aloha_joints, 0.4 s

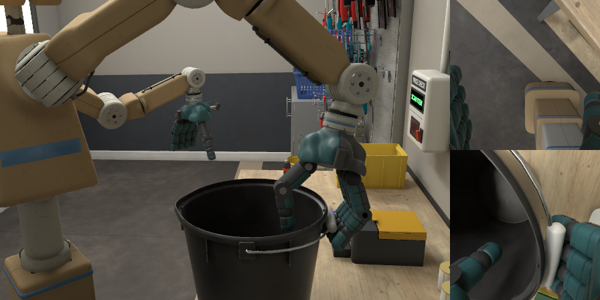R joints -54 140 79 -31 65 -164, 331 -633 1131, -29 4 -95, 72 -65 -25, 62, tips 0 -45 180, 43 42 183, 14 42 183, -14 42 183, -43 42 183. L joints 51 14 60 16 -109 98, 653 242 1023, 0 0 -100, 0 -100 0, 156, tips 0 97 180, 43 -93 183, 14 -93 183, -14 -93 183, -43 -93 183. Torso joints 659. Camera -260 -1159 1514, 57 77 -29, 79 -61 -3
[0.885, 0.245, 1.052, 0.281, -1.906, 1.712, 1.00, 0.000, 0.097, 0.180, 0.043, -0.093, 0.183, 0.014, -0.093, 0.183, -0.014, -0.093, 0.183, -0.043, -0.093, 0.183, -0.940, 2.437, 1.379, -0.550, 1.136, -2.869, 0.40, 0.000, -0.045, 0.180, 0.043, 0.042, 0.183, 0.014, 0.042, 0.183, -0.014, 0.042, 0.183, -0.043, 0.042, 0.183, 0.659]

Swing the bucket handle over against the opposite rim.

[0.884, 0.245, 1.053, 0.281, -1.906, 1.712, 1.00, 0.000, 0.097, 0.180, 0.043, -0.093, 0.183, 0.014, -0.093, 0.183, -0.014, -0.093, 0.183, -0.043, -0.093, 0.183, -0.829, 2.403, 1.435, -0.693, 1.162, -2.834, 0.40, 0.000, -0.046, 0.180, 0.043, 0.042, 0.183, 0.014, 0.042, 0.183, -0.014, 0.042, 0.183, -0.043, 0.042, 0.183, 0.659]
